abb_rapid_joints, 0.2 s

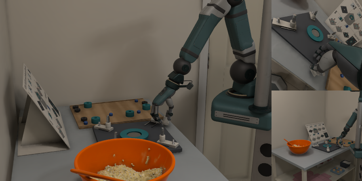R joints -46 8 142 2 0, 309 283 52, -11 -11 -99, 68 71 -15, 27, tips 15 26 124, 24 68 125, 6 68 125. Torso joints 609. Base. Camera -313 1590 606, 48 -83 -28, -86 -50 0
MoveAbsJ [-46.3,8.3,141.6,1.9,0.2], vmax, fine, tool0;
g_MoveTo 26.7;
Set_thumb [14.9,26.1,124.3];
Set_index [23.6,67.9,125.2];
Set_middle [6.0,67.7,125.3];
Set_torso [609.1];
Set_base [0.0,0.0,0.0];

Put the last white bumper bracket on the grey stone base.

MoveAbsJ [-46.3,7.3,143.2,1.1,0.2], vmax, fine, tool0;
g_MoveTo 34.9;
Set_thumb [14.9,21.8,124.3];
Set_index [23.6,72.0,125.2];
Set_middle [6.0,71.7,125.3];
Set_base [0.2,0.0,0.0];
